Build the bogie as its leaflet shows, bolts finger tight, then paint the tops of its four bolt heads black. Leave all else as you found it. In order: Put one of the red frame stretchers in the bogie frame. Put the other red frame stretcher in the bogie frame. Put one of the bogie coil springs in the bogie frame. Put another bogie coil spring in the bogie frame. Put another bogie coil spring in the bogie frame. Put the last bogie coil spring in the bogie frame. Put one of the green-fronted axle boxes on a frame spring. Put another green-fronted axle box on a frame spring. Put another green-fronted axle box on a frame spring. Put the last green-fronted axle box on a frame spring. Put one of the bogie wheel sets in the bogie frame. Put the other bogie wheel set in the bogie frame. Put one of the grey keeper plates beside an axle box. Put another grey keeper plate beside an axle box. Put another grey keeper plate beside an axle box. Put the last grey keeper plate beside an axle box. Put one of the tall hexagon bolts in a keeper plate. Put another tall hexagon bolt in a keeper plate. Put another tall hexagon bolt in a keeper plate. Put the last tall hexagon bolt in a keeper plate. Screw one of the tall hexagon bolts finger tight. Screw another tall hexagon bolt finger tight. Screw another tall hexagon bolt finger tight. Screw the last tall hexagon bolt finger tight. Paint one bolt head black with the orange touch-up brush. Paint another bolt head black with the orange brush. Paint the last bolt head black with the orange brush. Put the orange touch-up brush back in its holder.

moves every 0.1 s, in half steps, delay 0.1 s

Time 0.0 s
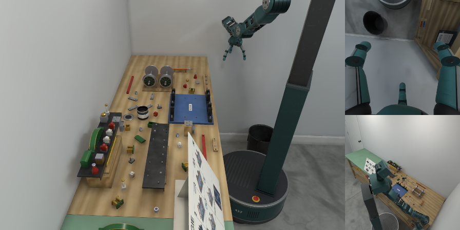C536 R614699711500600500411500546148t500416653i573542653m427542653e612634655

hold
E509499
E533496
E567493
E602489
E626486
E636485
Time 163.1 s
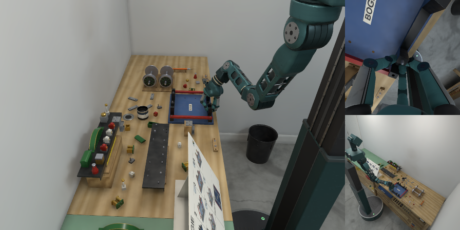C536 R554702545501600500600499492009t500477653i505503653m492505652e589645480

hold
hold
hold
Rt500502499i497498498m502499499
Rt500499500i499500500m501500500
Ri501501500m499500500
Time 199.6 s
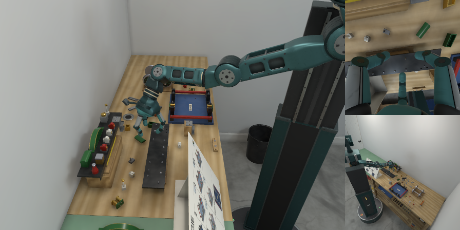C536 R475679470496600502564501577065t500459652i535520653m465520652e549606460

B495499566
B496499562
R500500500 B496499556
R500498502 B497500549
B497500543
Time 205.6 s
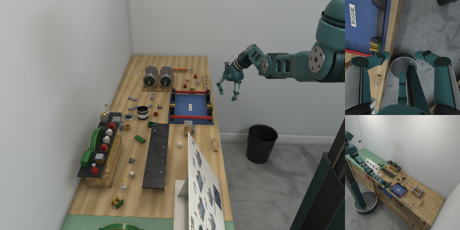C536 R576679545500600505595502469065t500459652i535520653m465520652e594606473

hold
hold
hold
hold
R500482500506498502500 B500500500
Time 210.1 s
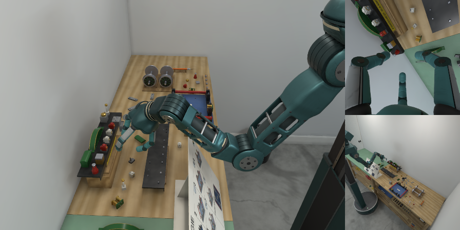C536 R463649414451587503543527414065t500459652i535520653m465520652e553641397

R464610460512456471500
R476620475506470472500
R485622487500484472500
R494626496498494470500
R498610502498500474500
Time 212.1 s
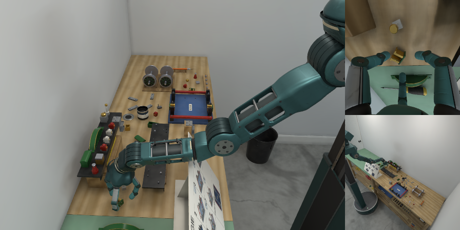C536 R454706406491599489578500438065t500459652i535520653m465520652e534626399

R500518498
R498512498
R500508500
hold
hold
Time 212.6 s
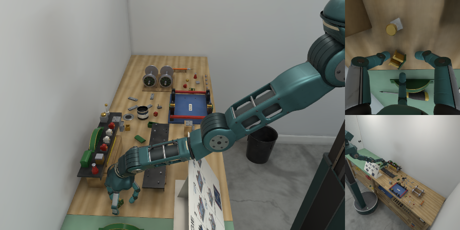C536 R453709405491599489578500438065t500459652i535520653m465520652e531623399

Rt500502500i497499500m502499500
Rt500504500i496497500m504498500
Rt500504500
Rt500504500i495497500m504498500
Rt500504500i496497500m504498500
Rt500504500i496497500m504498500
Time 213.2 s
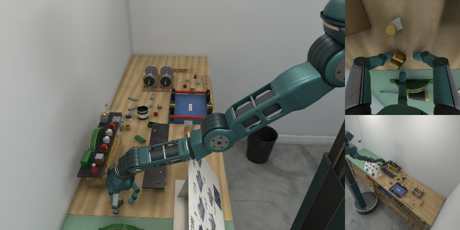C536 R453709405491599489578500438054t500464652i530517653m469518652e532623399

Rt500504500i495497500m504498500
Rt500499500m504498500
Ri495497500m504498500
Ri495497500m504498500
Ri495497500m504498500
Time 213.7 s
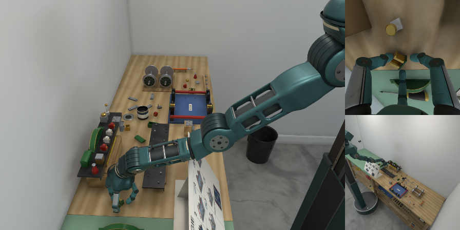C536 R453709405491599489578500438045t500466652i524514653m474515652e532623399

Ri495497500m504498500
Ri495497500m504498500
Ri495497500m504498500
Ri495497500m504498500
Ri500500499m504498500
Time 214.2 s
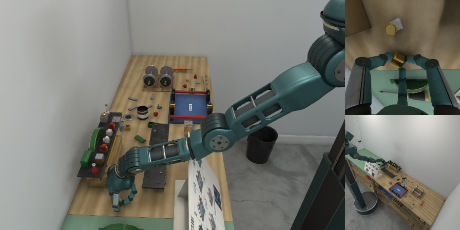C536 R453709405491599489578500438036t500465652i517510653m480512652e532623399

Rm504498500
Ri502501500m504498500
Rm504498500
Rm504497500
Rm504497500
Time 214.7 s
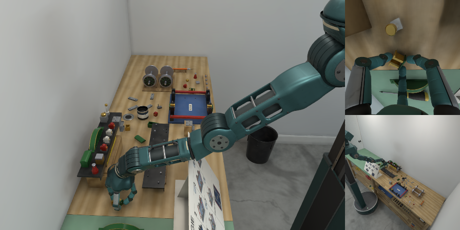C536 R453709405491599489578500438031t500465652i517510652m485509653e532623399

Rm505497500
Rt500501500i498499499m502499499
hold
Rt500502500
Ri499499500
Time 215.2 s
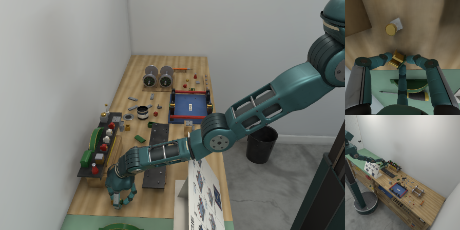C536 R453709405491599489578500438028t500465652i516509652m489506652e532623399

Rt500501500
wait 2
Rt500504499i496498498m505497498
Rt500508498i491495496m509495496
Rt500509497i491495495m509495495
Ri493496497m508495496
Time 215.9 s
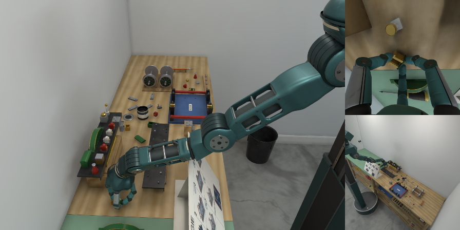C536 R453709405491599490578500438023t500466652i513507651m490506652e532623399

Rt500510497i497498499
R500500500t500509498i498499500m506496497
R500494500m506496497
R500488502m506495496
R500482502t500509497m505495497
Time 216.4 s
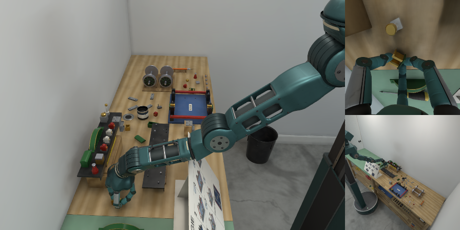C536 R454709405491599490579500438019t500467652i509505650m492505651e533624399

R500476502i496497497m507496495
R504452504
R506426508
R506414504
R504412494500498500500
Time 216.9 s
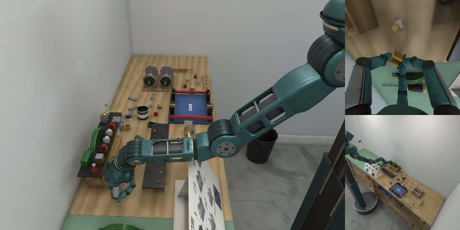C536 R454697406491599490578500438017t500466652i508505649m493504650e539631399

R507404476502492500500i498499499m506496497
R511400457502488500500
R520416431504480500500
R530442408504474500500
R541470391506470498500
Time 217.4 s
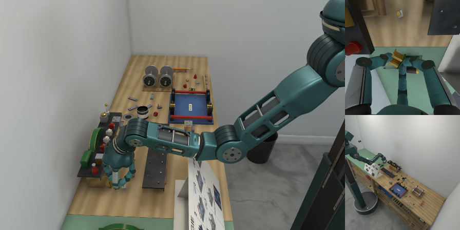C536 R458675396492599491585502447018t500466652i508505649m493504651e542633394

R547488389504470500500
R553498391504470500500
R558500394504470500500
R552498393504470500500
R543500389502470500500
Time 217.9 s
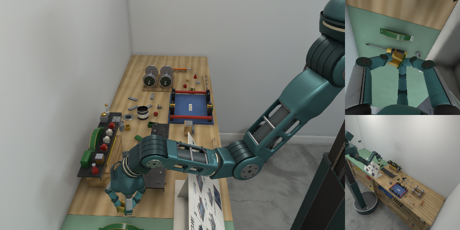C536 R469672371494600493595504468018t500466652i508505649m493504651e550638385

R533500386502468500500
R529500384502468500500
R533498384502470500500
R543498387502470500500i499498499m506495496
R556500392502470502500i499498499m506495496
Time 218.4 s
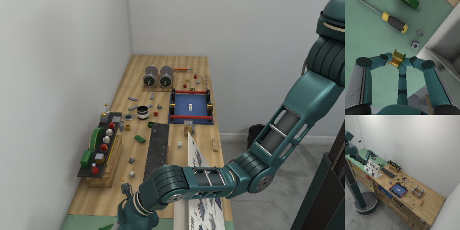C536 R480672339496600495600504498018t500466652i508505649m493504651e554637372

R564500398502470502500i499498499m506495496
R570498402500472500500i499498499m505495496
R576498405500472500500i499498499m505495496
R583500413500470500500i499498499m505495496
R589500418502470500500i499498499m505495496
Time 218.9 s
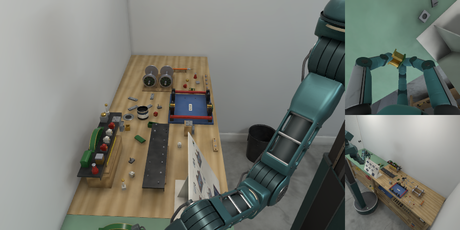C536 R497672313496600496597505524018t500466652i508505649m493504650e562637363

R594498426502470500500i499498499m505495496
R600498430502470500500i499498499m505495496
R604500438502470500500i499498499m505495496
R607498443500472500500i499498500m505495497
R611498451500472500500i499498500m505495497
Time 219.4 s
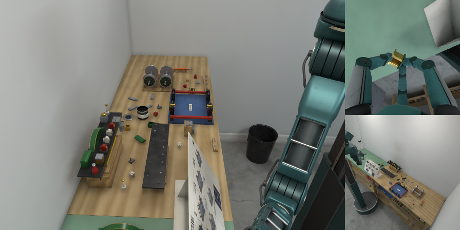C536 R519673296496600497588505547018t500466652i508505649m493504650e571638358

R614498457502470498500i499498500m505495497
R616498465502470498500i499498499m505494496
R617500473502470500500i499498498m505494496
R619500483500470500500i499498498m505494496
R622498491500468498500i499498499m505494497
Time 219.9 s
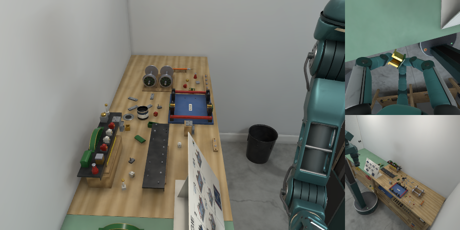C536 R551673285497600498572504570018t500466652i508505649m493504650e585641357

R620498501502468498500i499498500m505494497
R621498507502468500500i499498500m505494497
R619500517502468500500i499498499m505494496
R618500527502468498500i499497499m505494496
R615500539502468498500i499497499m505494496
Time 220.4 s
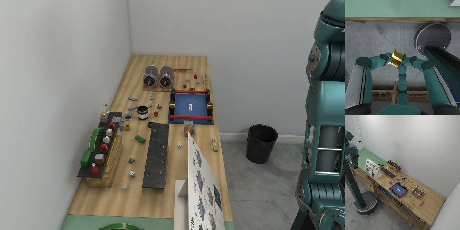C536 R582672286497600498549503587018t500466652i508505649m493504651e595645363

R611498547502468498500i499498499m505494496
R604498560502468498500i499497499m505494496
R598498570502466498500i499497499m504494496
R589500581502466498500i500497499m504494496
R577500585502468498500i500497499m504494496
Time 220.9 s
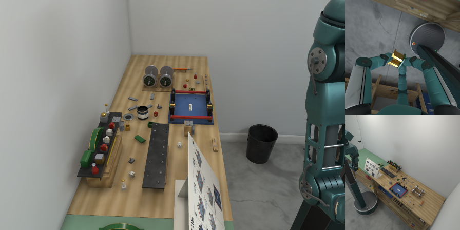C536 R607672299499600499525502597018t500466652i508505649m493504651e601648372

R557500575504476498500i500498499m505494497
R535498556504482498500i500498499m505494497
R518498529502490498500i500498500m505494497
Ri500497499m504494496
Ri500497499m504494496
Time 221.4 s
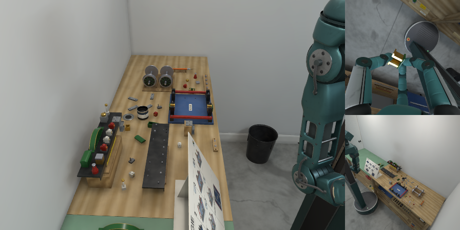C536 R620672315500600500505500600018t500466652i508505649m493504651e601651384

R498500498i500497499m504494496
Ri500497500m504494497
Rt500510497i500498500m504494497 B500500497
Ri500497500m504494497 B499500491
Ri500497500m504494497 B499500482
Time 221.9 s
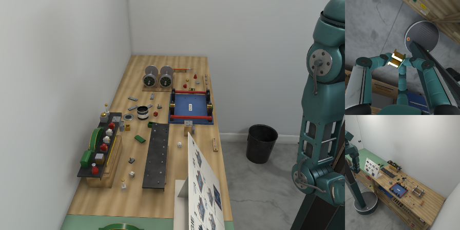C536 R620672315500600500505500600018t500466652i508505649m493504650e601651384

Ri500497499m504494497 B498500475
Ri500497499m504494497 B498500468
Ri500497499m504494497 B497500462
Ri500497500m504494497 B497500455
Ri500497500m504494497 B496500449
